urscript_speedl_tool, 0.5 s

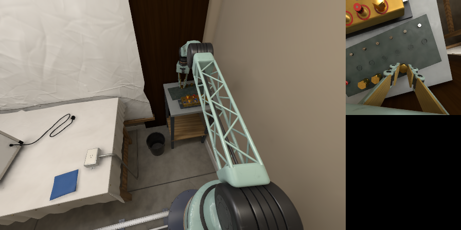R 98 812 1095, 0 100 0, -97 0 23, 28. Camera 859, 0 77 64, 100 0 0

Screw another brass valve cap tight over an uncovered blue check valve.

speedl(in_tool([0.009, -0.006, -0.078, 0.00, -0.01, -0.50]), a=5)
rq_move(228)
